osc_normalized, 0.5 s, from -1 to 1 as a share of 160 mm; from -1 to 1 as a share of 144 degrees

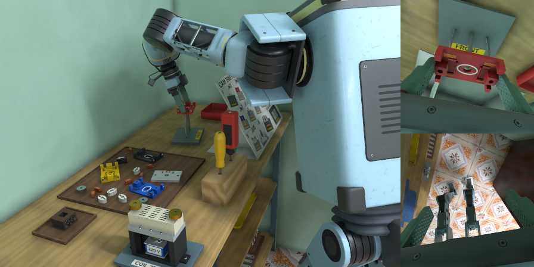R 330 -157 301, 0 0 -100, 0 -100 0, 110. L 562 384 137, -12 -32 -94, 95 -32 -1, 89. Base. Camera -723 545 572, 91 -15 -39, -18 -98 -4

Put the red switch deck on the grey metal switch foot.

[0.000, 0.000, 0.000, 0.000, 0.000, 0.000, -1.00, -0.002, 0.003, -0.074, 0.000, 0.000, 0.000, -0.55, 0.000, 0.000, 0.000]
